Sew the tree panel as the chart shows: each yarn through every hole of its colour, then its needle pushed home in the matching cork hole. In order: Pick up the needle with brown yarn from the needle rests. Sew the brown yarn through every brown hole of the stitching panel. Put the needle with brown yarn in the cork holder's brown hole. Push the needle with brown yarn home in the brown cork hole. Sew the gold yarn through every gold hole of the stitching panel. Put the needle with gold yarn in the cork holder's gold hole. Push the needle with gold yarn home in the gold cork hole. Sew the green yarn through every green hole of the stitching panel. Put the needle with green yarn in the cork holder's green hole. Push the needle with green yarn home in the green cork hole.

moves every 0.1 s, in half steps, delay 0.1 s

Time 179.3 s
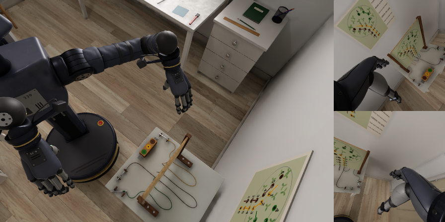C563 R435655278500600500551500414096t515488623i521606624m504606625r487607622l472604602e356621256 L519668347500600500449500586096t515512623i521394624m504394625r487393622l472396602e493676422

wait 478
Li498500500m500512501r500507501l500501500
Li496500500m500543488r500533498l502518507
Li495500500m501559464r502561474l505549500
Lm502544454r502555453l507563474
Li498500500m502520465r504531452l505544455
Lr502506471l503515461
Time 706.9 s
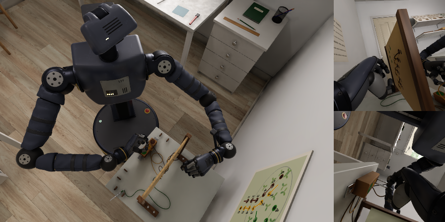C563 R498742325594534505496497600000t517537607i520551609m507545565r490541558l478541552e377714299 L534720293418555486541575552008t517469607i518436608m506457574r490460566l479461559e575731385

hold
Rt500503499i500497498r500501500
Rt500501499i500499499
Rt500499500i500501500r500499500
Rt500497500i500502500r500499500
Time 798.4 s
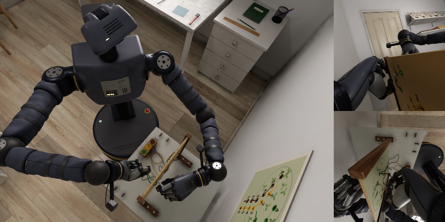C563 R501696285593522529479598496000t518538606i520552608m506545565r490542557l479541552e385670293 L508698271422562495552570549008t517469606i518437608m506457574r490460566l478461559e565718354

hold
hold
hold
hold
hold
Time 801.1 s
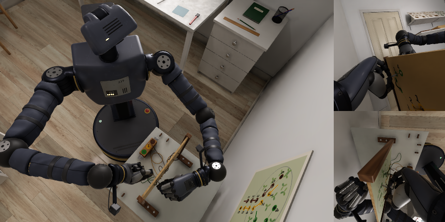C563 R502697283593522529479598495000t518538606i520552608m506545565r490542557l479541552e387670293 L508698270422562495552570549000t518463606i520449608m506456565r490459558l478459553e565718354

Rt500498500i500502500
Rt500497500i500503500
Rt500496500i500505500
Rt500492501i499510500m500499504r500499502l500499502
Rt500496501m500500506r500499504l500499503 Lt500498499i500503498
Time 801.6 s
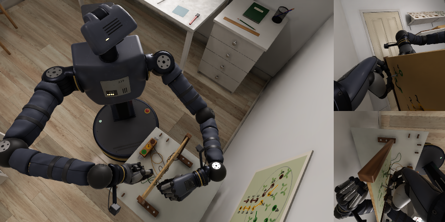C563 R502697283593522529479598495001t518534606i520556608m506545565r490542557l479541552e387670293 L508698271422562495552570549000t518463606i520449608m506456565r490458558l478459552e565718354

Rt500498500i499506500m500500506 Lm500500501r500500501l500500501
Ri499502500m500500505 Lm500500502
Rm500499504r500500502l500500502 Lm500500503r500500502l501500502
Rr500500502
Rr500500502
Rr500500502l501500502 L504498498
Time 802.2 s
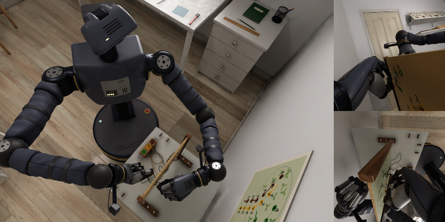C563 R502697283593522529479598495007t518531606i518564608m506543574r490541562l478540556e387670293 L508698271422562495552570549000t518463606i519449608m506456567r490459560l479459554e565718354

Rr500500502 L508498492498498498500
Rr500500502 L517498483496494496500
Rl500500501 L527500475494488494500
R492498496r500499501l500500501 L538500468492486494500
R478494493 L546498464494484494500e508480498
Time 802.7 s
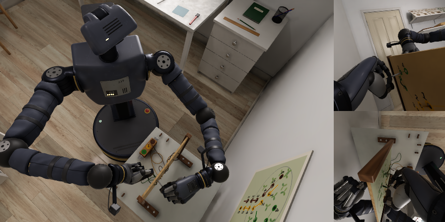C563 R502697283593522529479598495007t518531606i518564608m506543574r490541565l479539559e387670293 L511698267424564489552570549000t518463606i519449608m506456567r490458560l479459555e565717353

R480490501 L547496474496484496500
R499486518498502498500 L544494492496488498500
R520484533498504498500 L539490514498494498500
R530486536498506498500 L532484532
R532492530 L516486537500502500500
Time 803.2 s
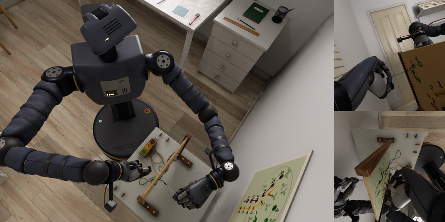C563 R501694285594521527480598494007t518531606i518564608m506543574r490540566l478539559e385668294 L523697262427565479548571552000t518463606i519449608m506456567r490458560l479459555e568714355

R533500518498502500500 L493494528502506502500
R528504509 L485500515502506502500
L490500505
hold
hold
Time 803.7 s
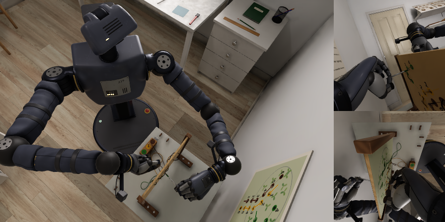C563 R508693290594521525480598493007t518531606i518564608m506543574r490540566l478539559e390666293 L524695268426565481549571551000t518463606i519449608m506456567r490458560l479459555e570715358

hold
hold
hold
hold
hold
hold
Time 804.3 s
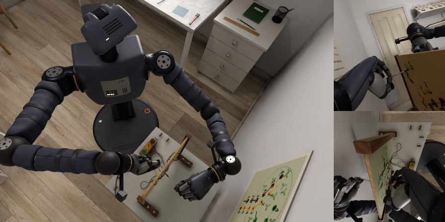C563 R508693290595521525480598493007t518531606i518564608m506543574r490540566l478539559e390666293 L524695268426565481549571551000t518463606i519449608m506456567r490458560l479459555e570715358

L496498504502500502500
L492498508504498504500
L490498509
L488500509502502502500
L488500509
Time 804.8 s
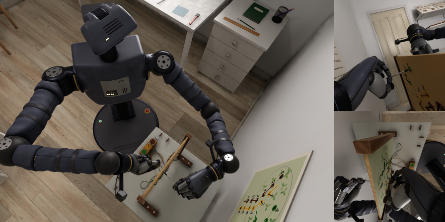C563 R508693290594521525480598493007t518531606i518564608m506543574r490540566l478539559e390666293 L522694270425564482548570553000t518463606i519449608m506456567r490458560l479459555e571716359

L486500509500504502500
hold
L496500502500502500500
hold
L500500500
hold
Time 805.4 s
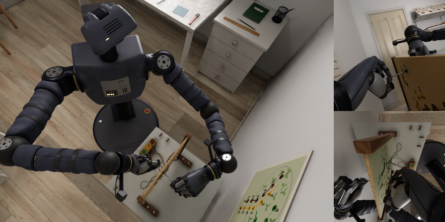C563 R508693290595521525480598493007t518531606i518564608m506543574r490540566l478539559e390666293 L520695271424563484548571552000t518463606i519449608m506456567r490458560l479459555e571717360

hold
R500498500 L489498511502504500500
R502496500 L477498521504508502500
L471500528504510504500
L473500527502508502500e505504510
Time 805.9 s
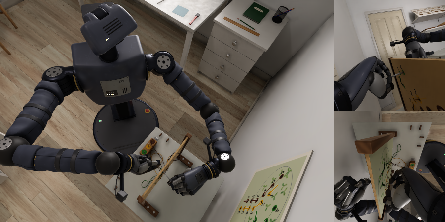C563 R509693290594521525480598493007t518531606i518564608m506543574r490540566l478539559e390666293 L517694274423563488550570551000t518463606i519449608m506456567r490458560l479459555e570717360

L483500517502506502500
hold
hold
hold
L500498500
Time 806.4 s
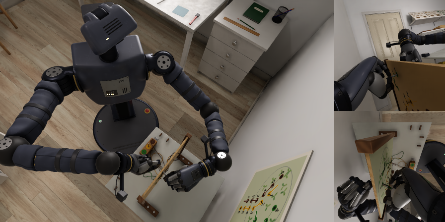C563 R509693290594521525480598493007t518531606i518564608m506543574r490540566l478539559e390666293 L514694277422562492551570550000t518463606i519449608m506456567r490458560l479459555e571718361

hold
hold
hold
hold
hold
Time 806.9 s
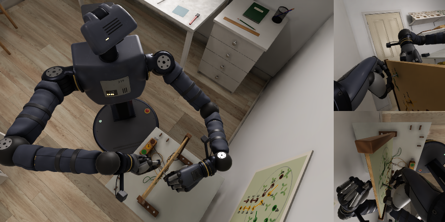C563 R509693290595521525480598493007t518531606i518564608m506543574r490540566l478539559e390666293 L514694277422562492551570550000t518463606i519449608m506456567r490458560l479459555e571718361

hold
hold
hold
hold
hold
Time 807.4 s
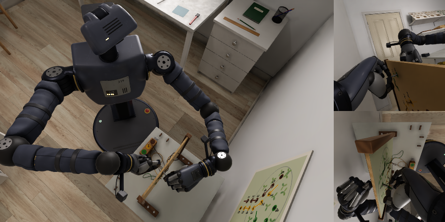C563 R509693290595521525480598493007t518531606i518564608m506543574r490540566l478539559e390666293 L514694277422562492551570550000t518463606i519449608m506456567r490458560l479459555e571718361

hold
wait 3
R500502500t500505500i501494500
R500504500
Ri500494500
Ri500494500
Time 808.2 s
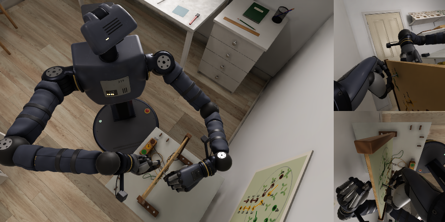C563 R509693290594521525480598493001t518535606i519559608m506543574r490540566l478539559e390666293 L514694277422562492551570550000t518463606i519449608m506456567r490458560l479459555e571718361

Ri500494500
Rt500501500i501494499
Rt500502500i501494499
Rt500503500i501495498
Rt500501499i500498499
